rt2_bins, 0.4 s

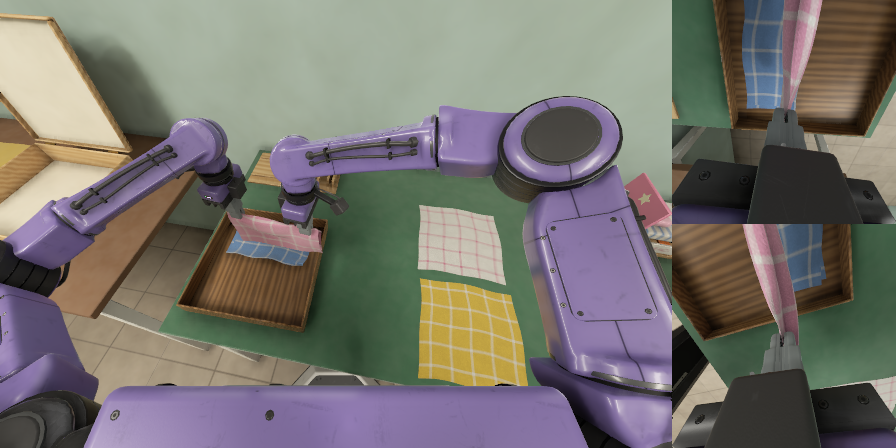R 455 72 189, 0 1 -100, 96 -27 0, 3. L 503 249 189, -1 1 -100, -96 27 1, 2. Base. Head 0 55. Camera 123 0 681, 57 0 -82, 0 -100 0

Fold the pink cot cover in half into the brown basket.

0 142 116 128 127 128 124 245 145 114 128 128 129 123 245 128 128 128 128 128
